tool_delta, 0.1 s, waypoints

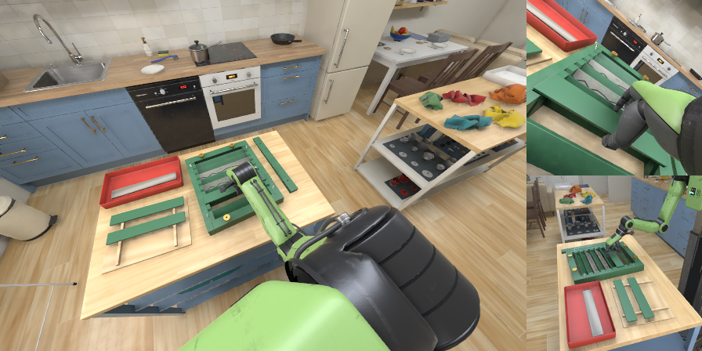R -124 649 446, 0 100 0, -45 0 89, 35, tips 14 12 124, 15 81 126, 6 43 74, -10 40 66. Base. Head -35 52. Camera 704, 0 79 62, 100 0 0

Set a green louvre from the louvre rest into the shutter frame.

R500500499500499500492t500505500i500496500m500500500r500499499 B500500500 E500500
